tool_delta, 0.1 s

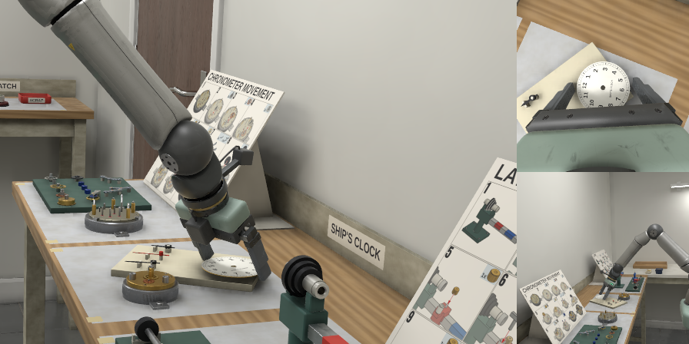R -12 401 1283, 34 85 40, 76 0 -65, 110. Camera 431, 1 20 98, 100 -6 0

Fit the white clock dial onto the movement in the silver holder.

R500500500500500500460
